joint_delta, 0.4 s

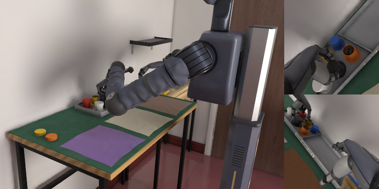R joints 70 83 -88 124 -133 27 -142, 495 -283 123, 27 12 -96, 87 41 30, 96, tips 15 -12 123, 21 106 124, 4 106 125, -13 107 122, -28 104 102. L joints 51 17 -59 91 29 -75 41, 593 3 57, 1 -4 -100, -95 30 -2, 37, tips 16 -20 124, 24 -71 125, 6 -73 124, -10 -43 56, -22 -42 51. Torso joints 651. Base. Camera -226 1129 541, 45 -84 -31, -87 -49 5

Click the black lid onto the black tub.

R501499500498504501497500t500500500 L499499499497502497499485t503461486i497521494m499518495r500500500l501501501 B500500500
